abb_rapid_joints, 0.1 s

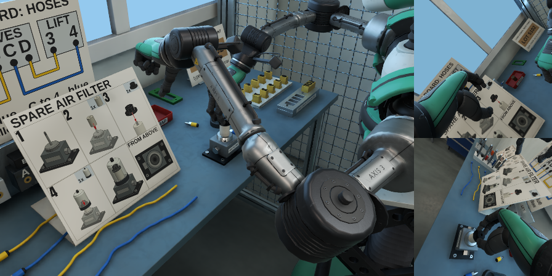R joints 103 32 -91 107 81 -56 22, 471 53 117, 0 0 -100, 54 84 0, 15, tips 13 31 124, 25 61 126, 5 61 125, -10 40 60, -21 39 54. L joints 93 73 -60 110 91 -53 -3, 559 234 291, 41 -13 -90, -70 59 -40, 50, tips 15 -14 125, 23 -79 126, 6 -79 125, -10 -40 66, -21 -39 59. Torso joints 229. Base. Camera 159 839 627, 35 -75 -56, -91 -42 -1
T_ROB_R: MoveAbsJ [103.1,32.3,-90.9,107.3,81.5,-55.5,21.6], vmax, fine, tool0;
T_ROB_R: g_MoveTo 14.6;
T_ROB_R: Set_thumb [13.4,31.2,123.5];
T_ROB_R: Set_index [24.5,61.0,125.9];
T_ROB_R: Set_middle [5.4,60.6,124.6];
T_ROB_R: Set_ring [-9.8,40.0,59.8];
T_ROB_R: Set_little [-20.9,39.5,54.1];
T_ROB_L: MoveAbsJ [92.9,72.9,-60.0,109.6,90.8,-53.0,-3.0], vmax, fine, tool0;
T_ROB_L: g_MoveTo 50.2;
T_ROB_L: Set_thumb [15.2,-14.1,124.7];
T_ROB_L: Set_index [23.2,-79.3,125.7];
T_ROB_L: Set_middle [6.4,-79.3,125.2];
T_ROB_L: Set_ring [-10.2,-40.3,65.8];
T_ROB_L: Set_little [-21.2,-39.5,59.4];
Set_torso [229.1];
Set_base [0.0,0.0,0.0];

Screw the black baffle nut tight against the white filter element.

T_ROB_R: MoveAbsJ [104.3,28.7,-91.6,112.4,63.8,-68.0,59.4], vmax, fine, tool0;
T_ROB_R: g_MoveTo 0.0;
T_ROB_R: Set_thumb [17.9,51.2,116.6];
T_ROB_R: Set_index [21.5,47.0,120.9];
T_ROB_R: Set_middle [5.3,51.5,121.0];
T_ROB_R: Set_ring [-9.9,40.6,58.1];
T_ROB_R: Set_little [-20.7,39.5,53.0];
T_ROB_L: MoveAbsJ [93.0,73.0,-59.9,109.7,90.9,-53.1,-3.0], vmax, fine, tool0;
T_ROB_L: g_MoveTo 50.1;
T_ROB_L: Set_thumb [15.4,-14.2,124.8];
T_ROB_L: Set_index [23.2,-79.4,125.7];
T_ROB_L: Set_middle [6.4,-78.7,125.2];
T_ROB_L: Set_ring [-10.3,-40.2,65.4];
T_ROB_L: Set_little [-21.7,-39.6,59.0];
Set_base [-0.1,0.0,0.0];
